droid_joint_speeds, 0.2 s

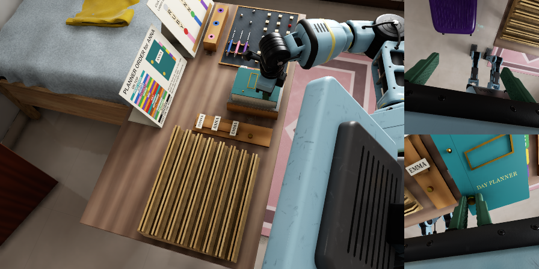R joints 72 85 -39 117 -91 94 39, 399 -454 114, 0 1 -100, -15 -99 -1, 15. L joints 8 136 58 112 139 -95 56, 370 225 389, 0 0 -100, 0 -100 0, 110. Torso joints 365. Base. Camera 356 151 1036, 20 -40 -89, -95 -29 -9

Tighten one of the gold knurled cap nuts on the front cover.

[-0.06, 0.01, 0.06, -0.01, 0.03, -0.02, 2.02, 0.89, 0.00, 0.00, 0.00, 0.00, 0.00, 0.00, 0.00, 0.00, 0.000, 0.000, 0.000, 0.00]
